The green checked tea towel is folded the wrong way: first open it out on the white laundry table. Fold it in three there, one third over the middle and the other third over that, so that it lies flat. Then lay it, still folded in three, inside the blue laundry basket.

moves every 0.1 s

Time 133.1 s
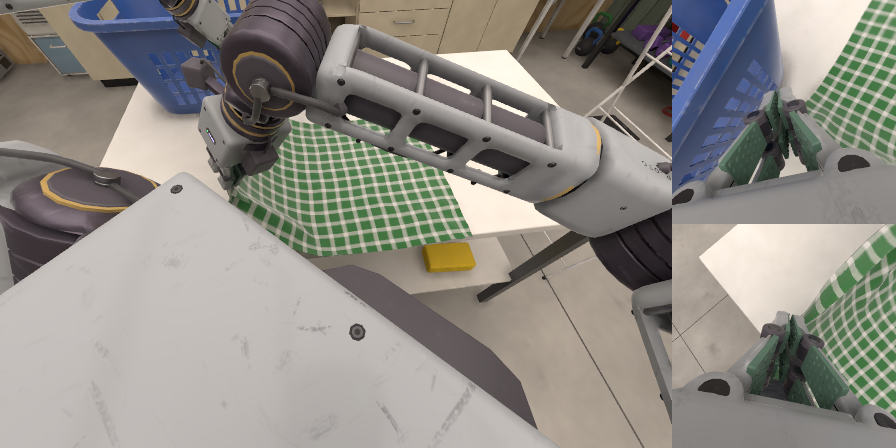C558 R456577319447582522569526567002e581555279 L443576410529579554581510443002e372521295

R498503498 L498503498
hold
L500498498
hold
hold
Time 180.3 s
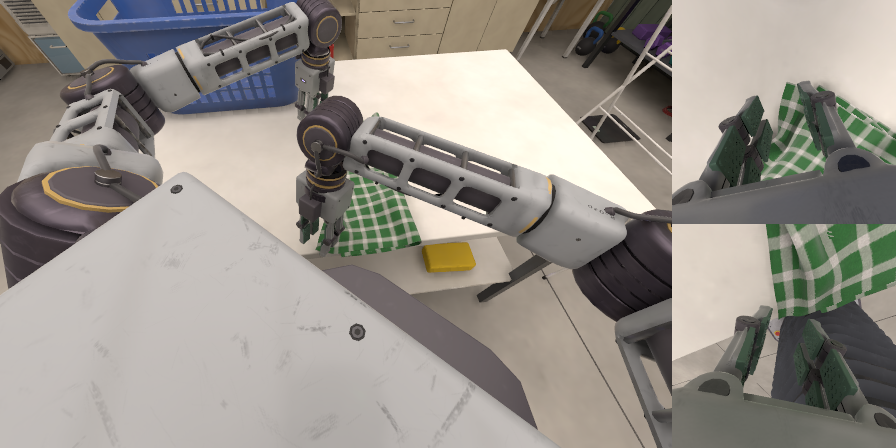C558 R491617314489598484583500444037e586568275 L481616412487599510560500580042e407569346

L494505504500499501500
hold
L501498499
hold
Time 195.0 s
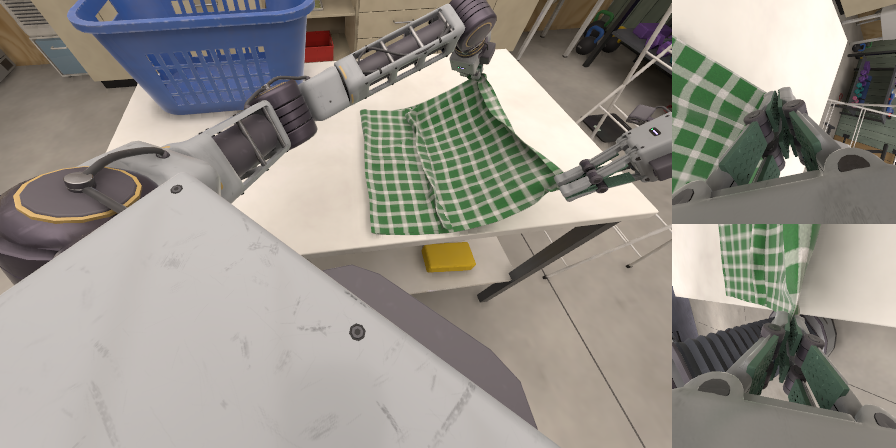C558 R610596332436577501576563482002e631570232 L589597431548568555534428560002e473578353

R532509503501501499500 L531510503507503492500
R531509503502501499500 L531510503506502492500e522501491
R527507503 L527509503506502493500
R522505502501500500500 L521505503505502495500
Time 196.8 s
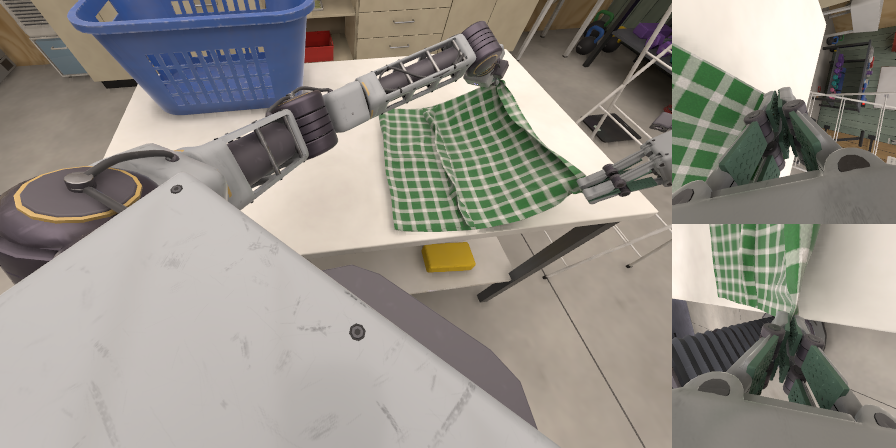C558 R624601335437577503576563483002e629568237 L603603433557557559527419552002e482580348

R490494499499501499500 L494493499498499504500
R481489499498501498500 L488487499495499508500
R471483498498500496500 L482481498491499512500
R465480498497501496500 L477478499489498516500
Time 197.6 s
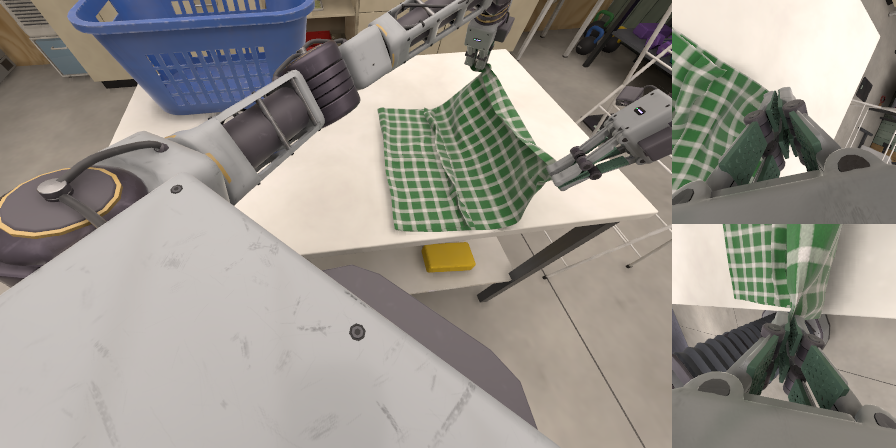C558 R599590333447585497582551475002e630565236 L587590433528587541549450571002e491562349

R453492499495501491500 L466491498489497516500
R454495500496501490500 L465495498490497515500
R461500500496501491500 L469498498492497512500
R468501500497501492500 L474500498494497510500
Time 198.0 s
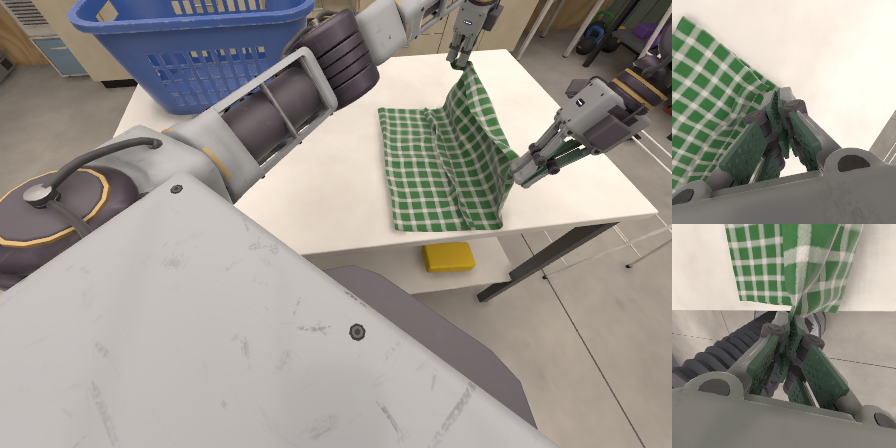C558 R582589333459591493588537471002e627563241 L575589433509595530554470579002e497552347

R472502499497501493500 L477502498495498509500
R469505499497501492500 L473505497494498509500
R465510499497501491500 L467510495494498508500e504495498
R461515499497500490500 L463516495494498508500e484515513
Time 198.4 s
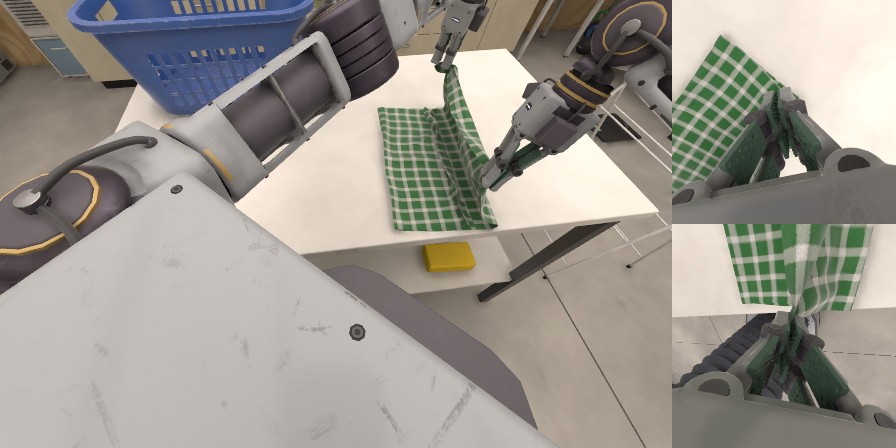C558 R568592333470595489592525469002e623561248 L566591434497597522554483582002e502544343

R462518500497500490500 L458522496494499508500e472526519
R464519501497501490500 L460522497494499506500
R468523499497501491500 L466524496495499505500
R473523498498500492500 L472524496496499504500
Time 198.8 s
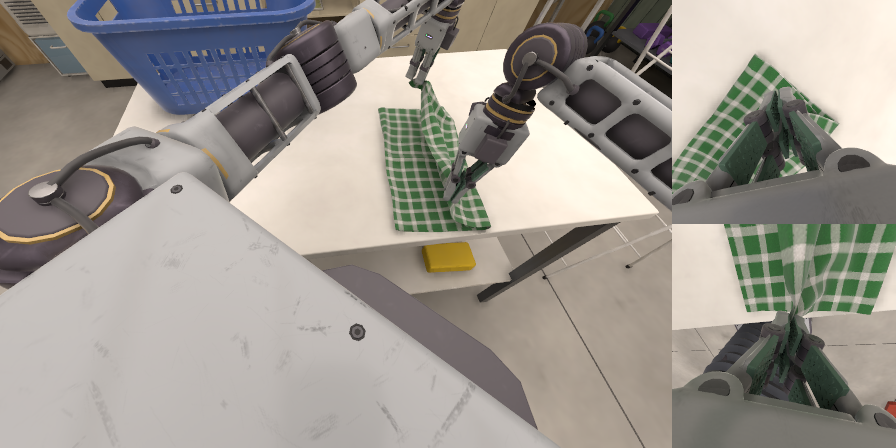C558 R555602333484598485594511467002e617562255 L552602433489598515554494584002e490556350

R477523498498500493500 L476523496496500503500
R481522498498500495500 L481522497497500502500
R485519498499499496500 L485519498497500502500
R487517499499499496500 L487518497
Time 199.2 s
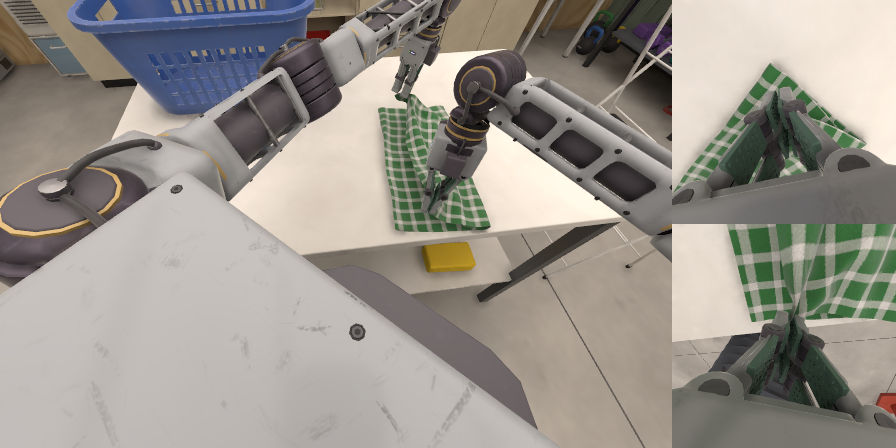C558 R547612333491598482595503468002e611564260 L544612433486598510554500584002e484562352

R488520498499500496500e487510509 L487519497498499501500
R488520499500500497500 L487520498
R489520498500499497500 L489518498
R491517498 L491517497499500501500
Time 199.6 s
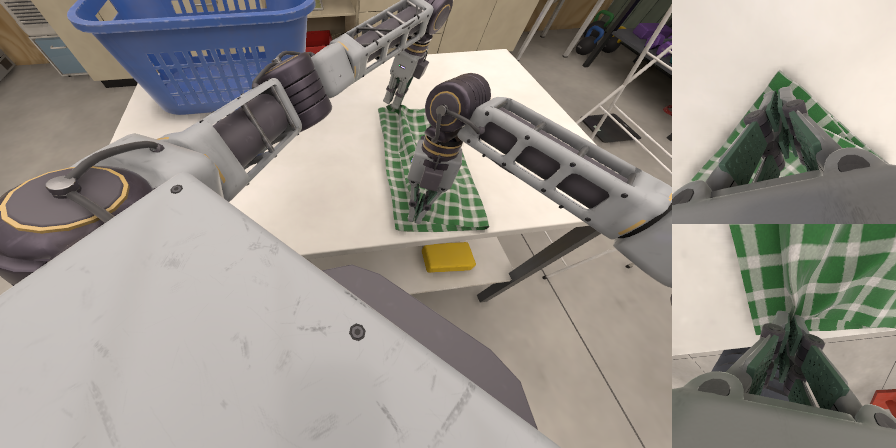C558 R542620333496598481595498469002e606567263 L540620433485599508554501584002e480567353

R493516498500500498500 L492516497
R496510499 L495510497
R498503499
R500499498
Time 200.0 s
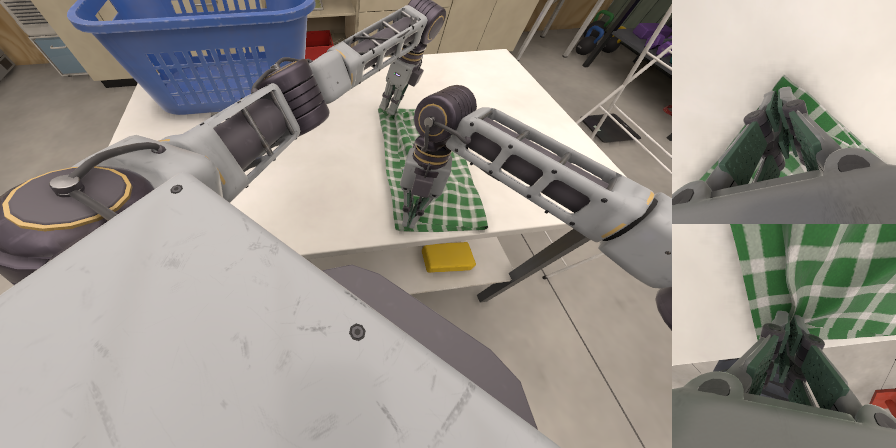C558 R541624333497598481595497468002e605569264 L538624433484598507554502584002e479570353

L500498497
hold
R500499499
hold
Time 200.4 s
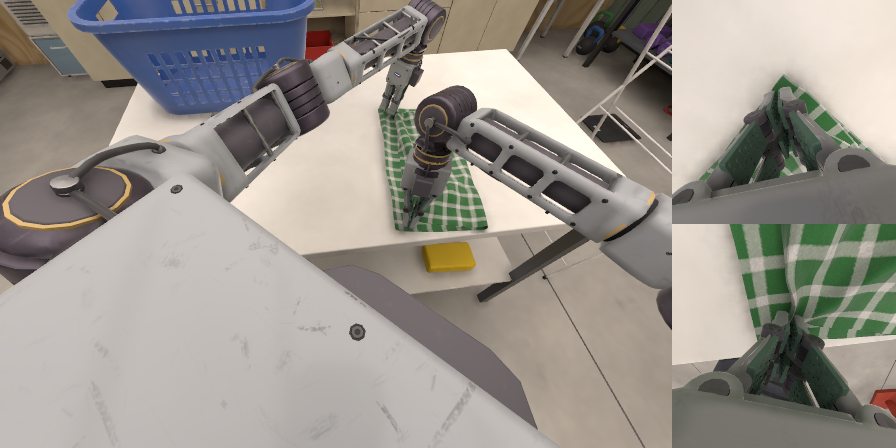C558 R541624333497598481595497468002e605569264 L538625433484598507554502584002e479570353

R501499499 L500497496
R501499498
R501499498 L500497496
hold
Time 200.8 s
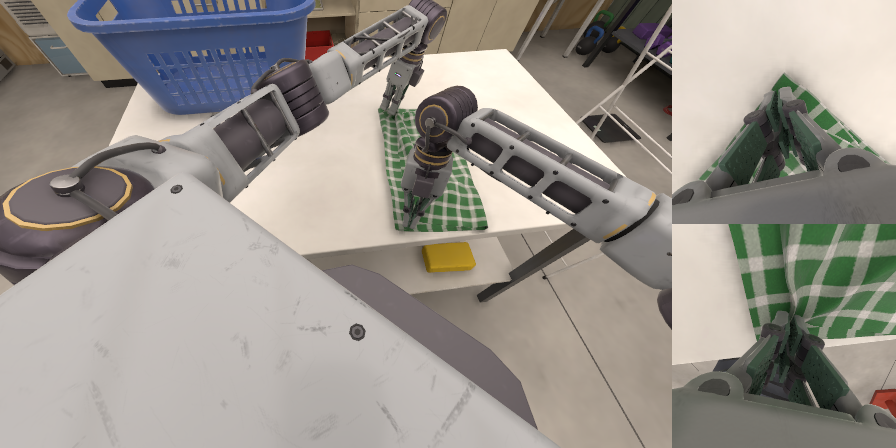C558 R541624333497598481595497468002e605569264 L538624432484598508554502584002e479570353

hold
hold
R495498498 L494498498
R490498498 L488497498
R488498497 L485498499
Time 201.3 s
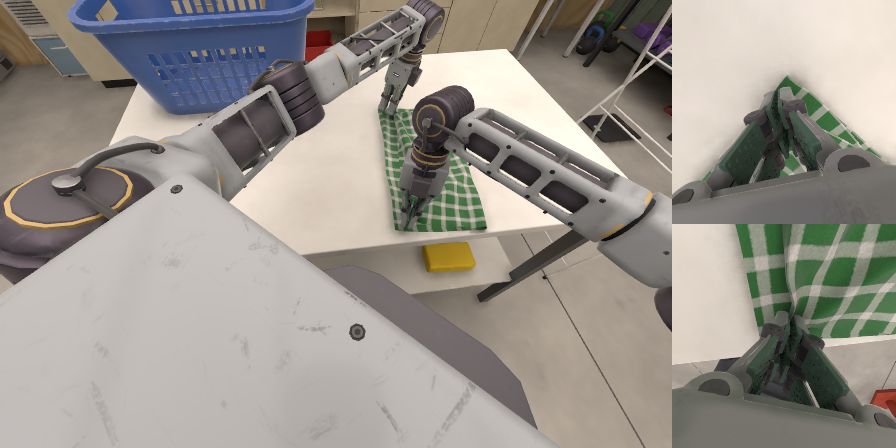C558 R539624333497598481595497468002e604569265 L536624432484598508554502584002e475571354

R490500497 L487500499500500499500
R495503498 L493503499
R499506498 L499505498
R501505499 L501503498
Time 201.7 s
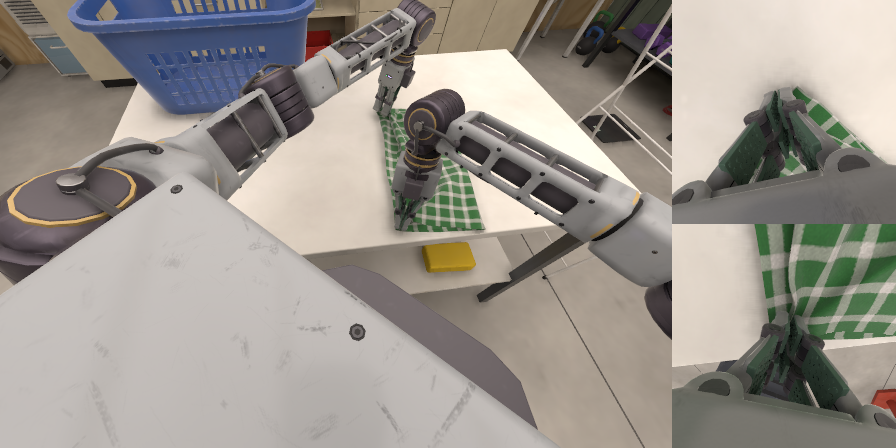C558 R537626332497598481595497468002e603570265 L533626433485599508554501584002e472573354

hold
hold
L499498498
R500498498
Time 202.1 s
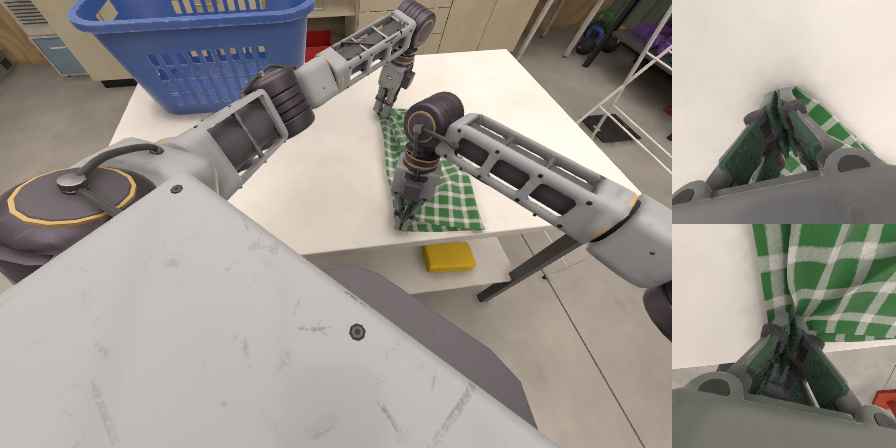C558 R537627332497598481595497468002e603570265 L533626433485599508554501584002e472573354

hold
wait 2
R500499499
L500499498
R500500499
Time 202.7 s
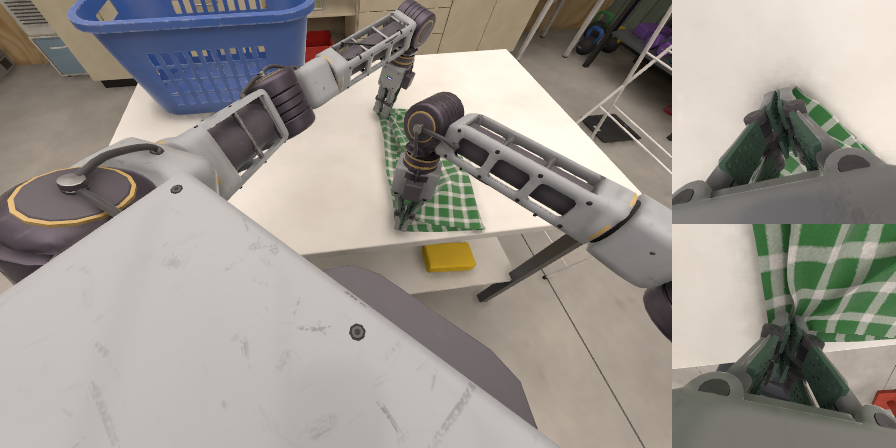C558 R537627332497598481595497468002e603570265 L533627433485599508554502584002e472573354

R500500498500500500510 L499499498500500500510
R499500498500500500507 L499499499500500500508
R498499497500500500512 L498498500500500500513
R497500497 L499498500
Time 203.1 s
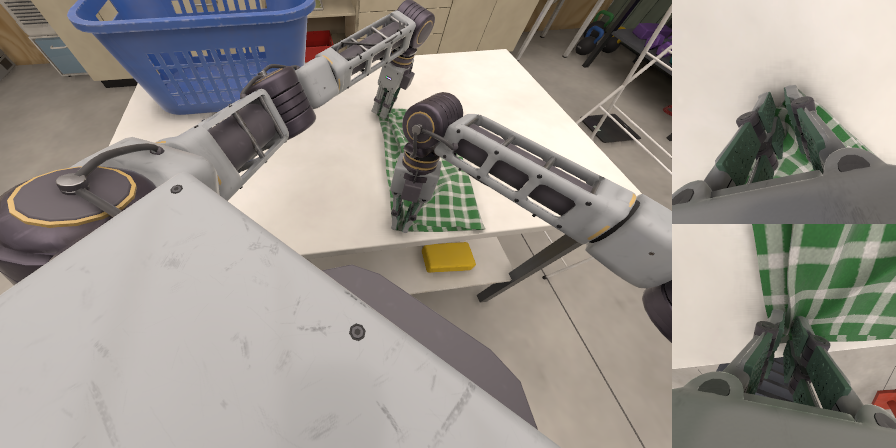C558 R536627332497598481595497468015e603570265 L533627433485599508554502584016e473573354

R497500497500500500510 L498498500501500500507
R497500496
R497500496500500500506 L498498500500500500506
R497500496 L498499500
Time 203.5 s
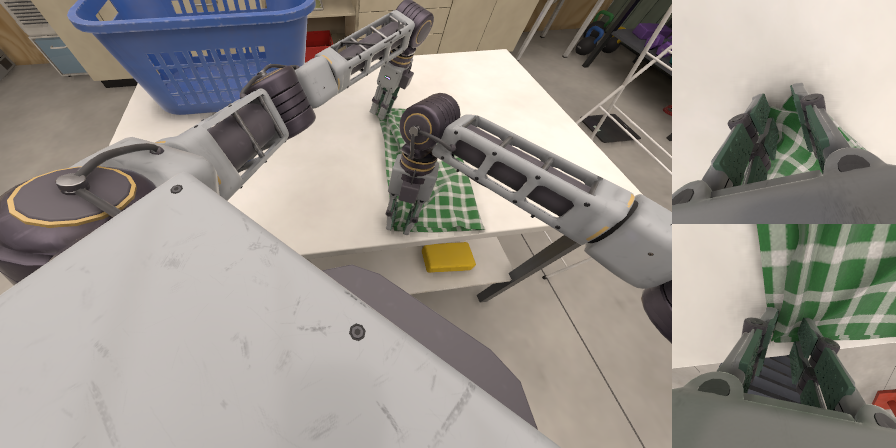C558 R535627331498598482595496468027e603570265 L532627434485599508554501584028e473573354

R497500497500500501506 L499499500500500500506
R497499497 L499499500
R497500496500500500507 L499499500500500501506
R497500496 L498499500
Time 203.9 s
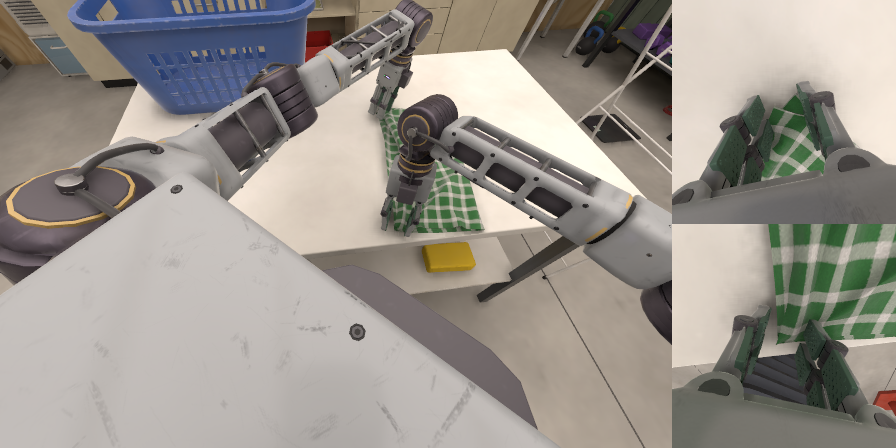C558 R534627331498598482595497468040e602570266 L532627435485599508554502584040e474572354

R498499497 L498499500
L498499500501500500500
R499499498
hold
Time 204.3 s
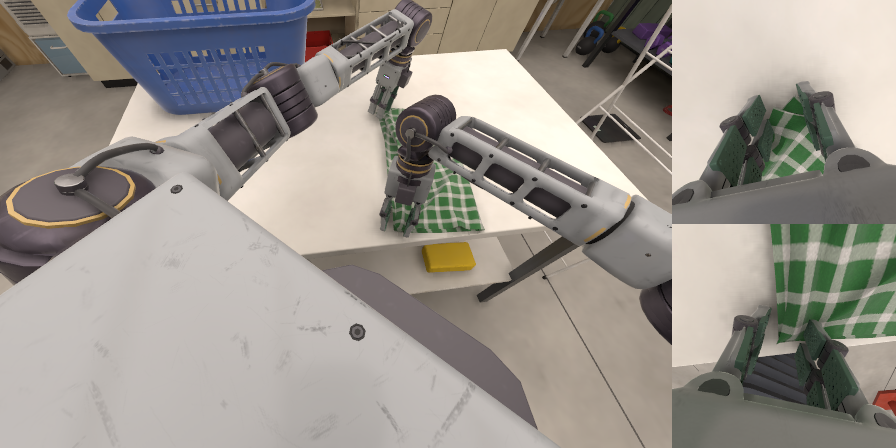C558 R533627330498598482595496468040e602570266 L532627435485599508554501584039e473572354

hold
hold
R500489498 L499488498
R501478499 L499477498
R504469500 L500467496
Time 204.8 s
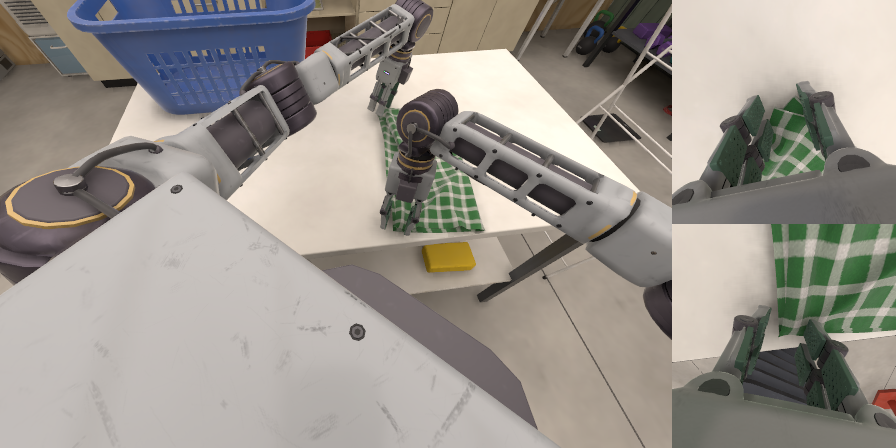C558 R533623330497598482595497468040e602569266 L531623435485598508554501584040e473571354

R507465501 L500464493
R513461503e505477501 L499461489
R518460505e506469501 L497460486
R521460506e508466498 L497459485
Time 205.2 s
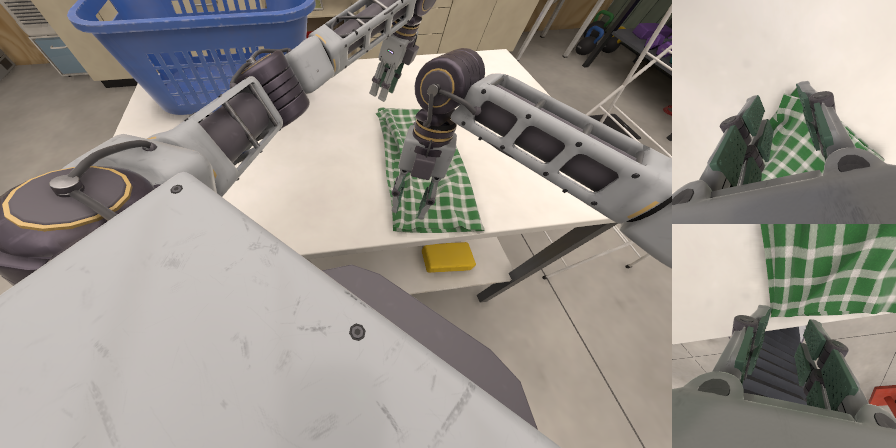C558 R538608332497598482595497468040e605559266 L531608432485598509554501584040e469568356

R520462506e506465498 L497461486
R516469505e503474499 L499469488
R511478503e500485500 L499477490e504493501
R506488501 L499487494e503494501
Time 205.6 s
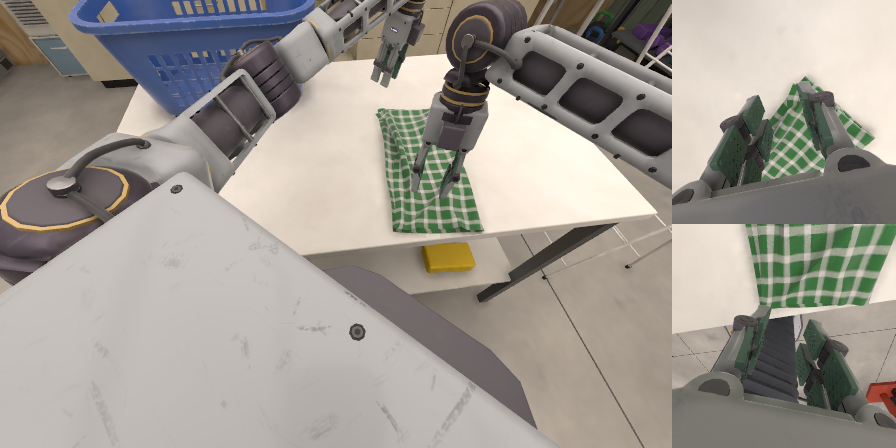C558 R545596335497598482595497468040e607549265 L530596428485598509554501584040e466566357

Le504498500
hold
hold
hold
hold
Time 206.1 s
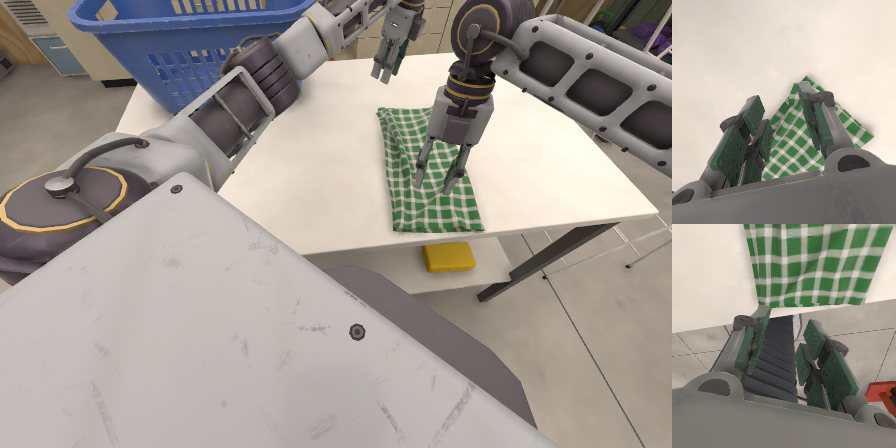C558 R545594335497598482595497468040e607548265 L530595427485598508554501584040e466565357

L500498498
R501498498
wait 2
R500499498
hold
R503498499502499501500
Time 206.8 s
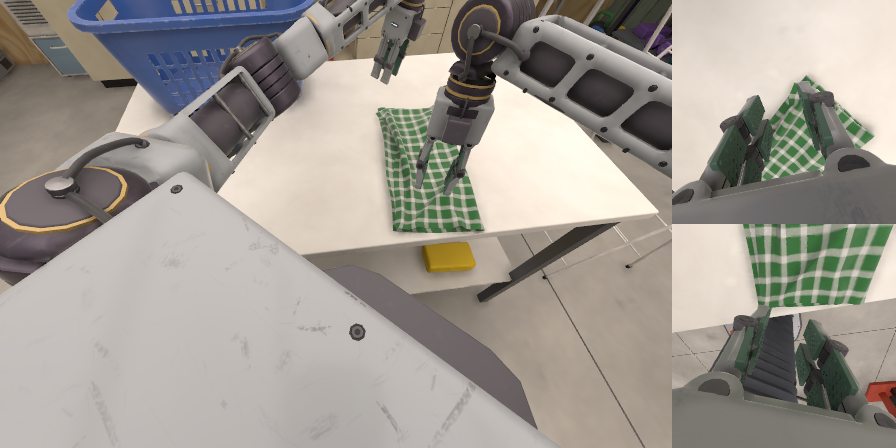C558 R545594334497598482595497468040e608548265 L530595427485598508554501584040e466565357

R508495502505498501500
R515492505510497501500
R522489507516495502500
R528487509519494502500
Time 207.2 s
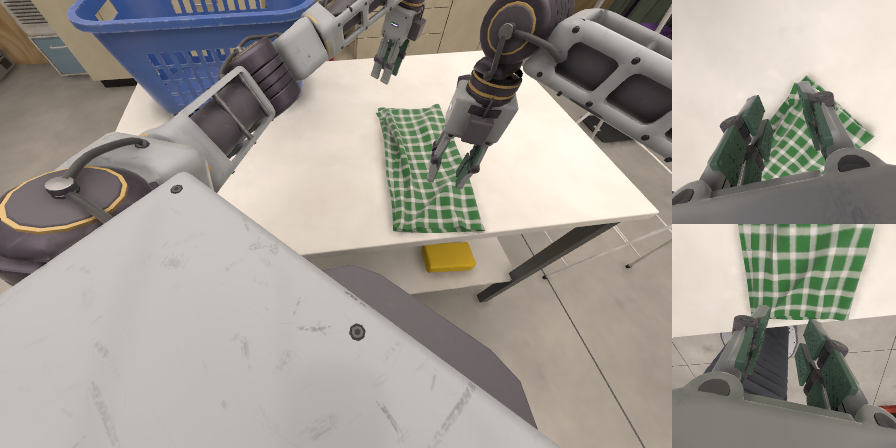C558 R552591337495600499596504474040e614547259 L530595427485598508554501584040e466565357

R530486510521494502500
R530486511521494501500
R530486511522493500500
R530487511522493500500
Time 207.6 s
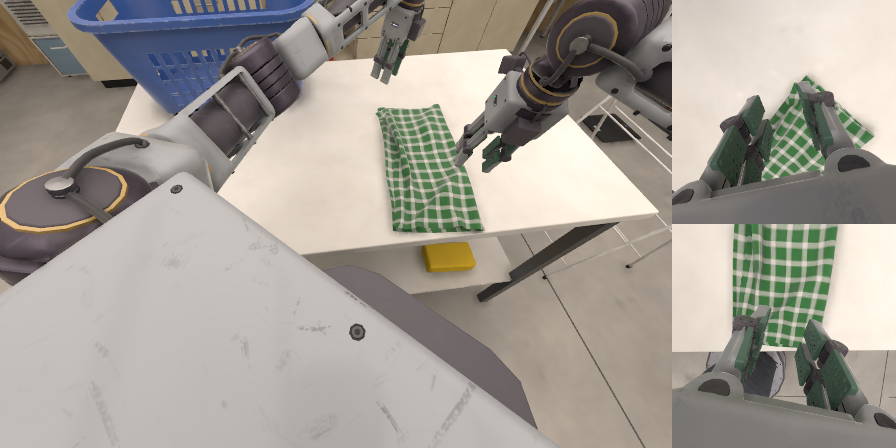C558 R565586343493596528598511486040e625548247 L530595427485598508554501584040e466565357

R531486511522493499500
R531486511521494499500
R530485511521494498500
R529486510521495498500
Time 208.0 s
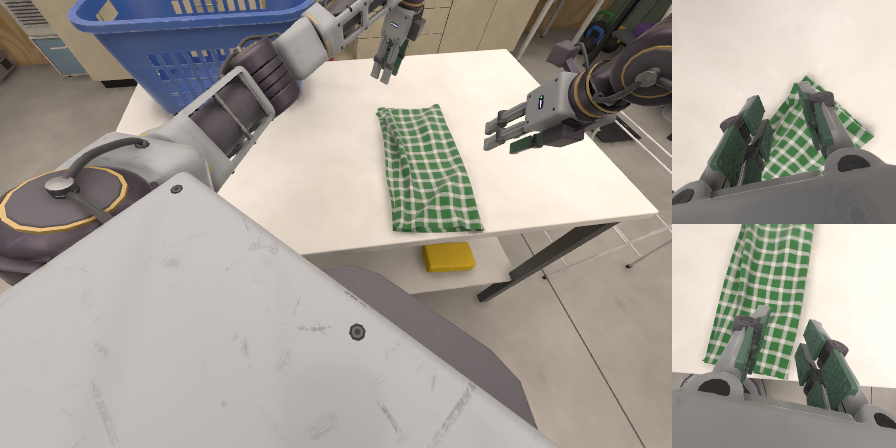C558 R577580348490583555599512499040e633551233 L530595427485598508554501584040e466565357

R526487509519495498500
R521490507515496498500
R515493505511498499500
R508495502507499499500
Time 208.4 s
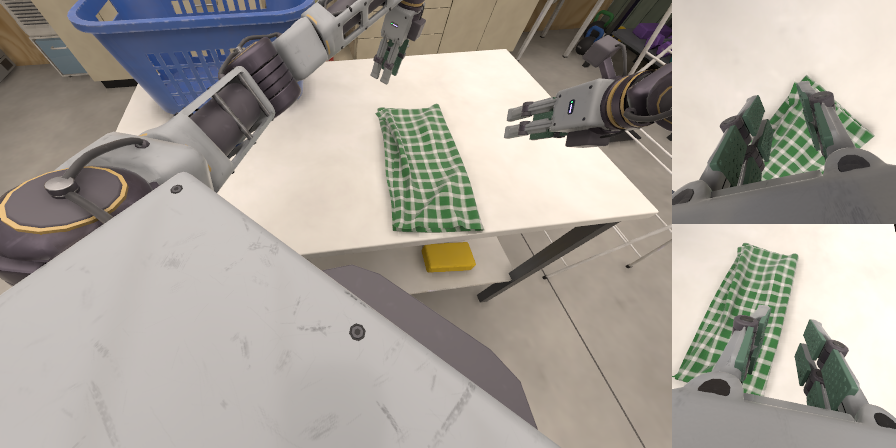C558 R585577352489571570599510506040e637555224 L530595427485598508554501584040e466565358

hold
hold
hold
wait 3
R499498500
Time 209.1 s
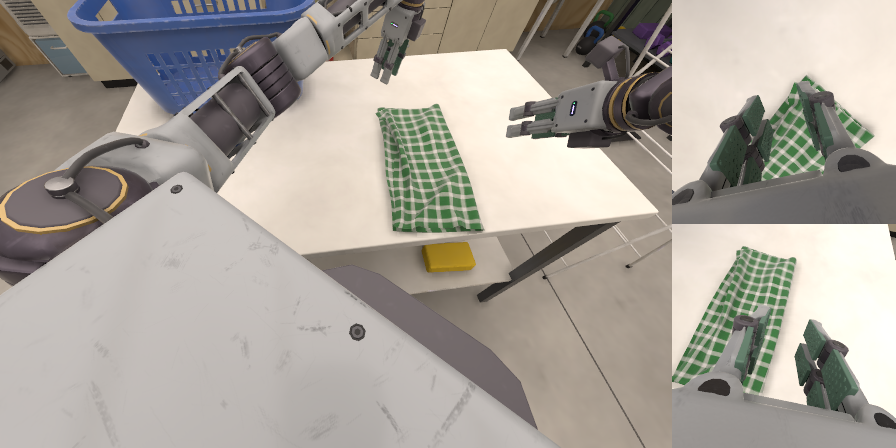C558 R585577352489570571599509506040e637556222 L530595427485598508554501584040e466565358

hold
hold
hold
R500499498 L502500493499504499500
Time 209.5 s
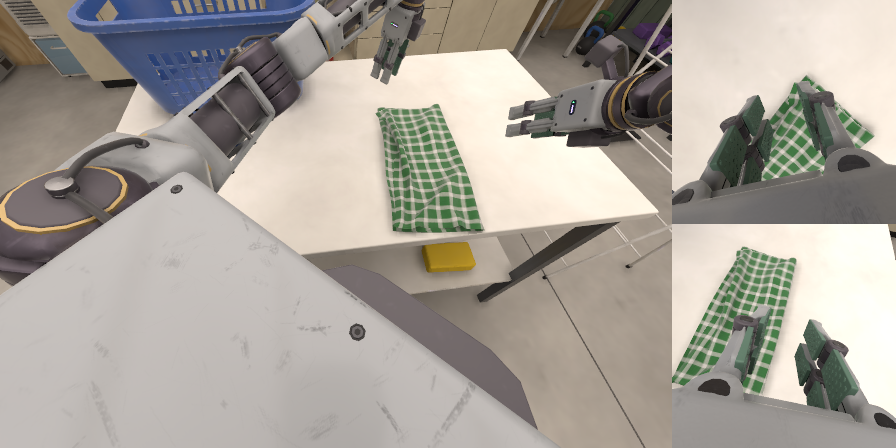C558 R585577352489570571599509506040e637556223 L530595427485598508554501584040e466565358

L505503486498510499500
L508506478496516499500
L510509473495520498503
L511510469495522498500e491510499
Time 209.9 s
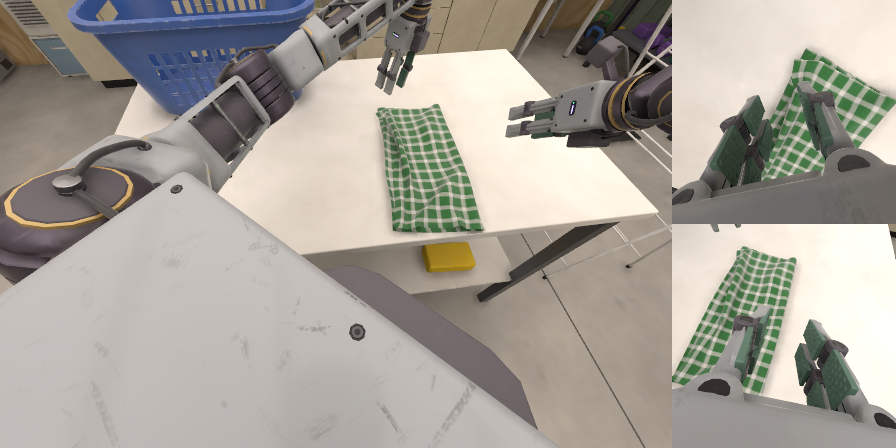C558 R585577352489570571599509506040e637556223 L533597420488599506570504571040e463569357

L511511468495524498504e489503501
R500498499 L512510468495524497500e486496502
L512510468495524497500e489498501
L512511468496524497500e493503500
